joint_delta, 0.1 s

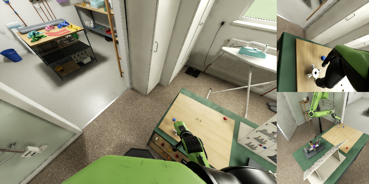R joints -32 21 131 -59 -4, 322 -257 60, 8 -33 -94, 97 25 0, 23, tips 15 20 124, 15 73 125, 7 44 74, -10 40 66. Torso joints 786. Base. Camera 124 6 734, 60 5 -80, 9 -100 0

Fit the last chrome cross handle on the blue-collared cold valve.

R501494473526492501t500500500i500500500m500500500r500500501 B500500500
